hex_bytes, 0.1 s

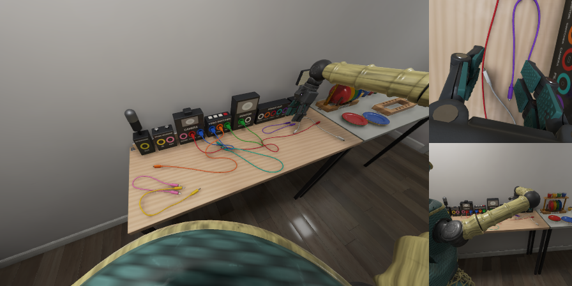R 435 459 659, -17 98 -8, -17 5 98, 56. Base. Head 5 46. Camera 1415, 0 72 70, 100 0 0

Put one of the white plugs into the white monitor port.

7537E184180B7F76B0810800800800800800
